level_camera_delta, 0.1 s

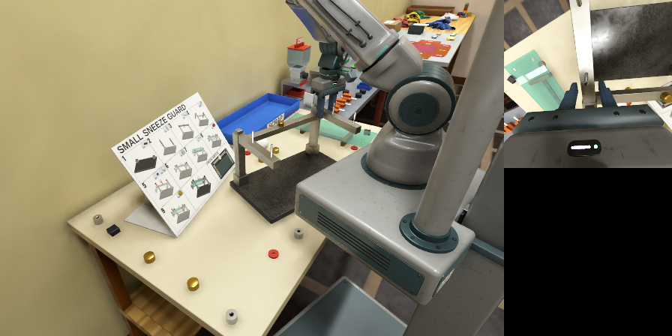R 237 434 965, 0 100 -1, -82 -1 -57, 39. Base. Camera 630, -1 56 83, 100 2 0

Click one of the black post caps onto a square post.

R500486500500500500500 B500500500
